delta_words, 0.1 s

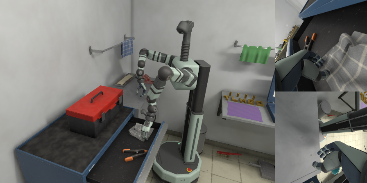R 25 759 1500, -49 82 -29, 85 52 6, 24, tips 12 21 104, 17 58 105, 3 58 105, -11 58 102. L 68 860 1055, 6 99 9, 47 -11 88, 26, tips 13 -20 104, 17 -59 105, 4 -59 105, -10 -59 102. Base. Camera 1734, 1 44 90, 100 -2 0

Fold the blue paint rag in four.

R right 0 close 1t500500500i500501499m500500500r500500500 L up 2 near 2 open 1t500500500i500500500m500499501r500500500 B500500500
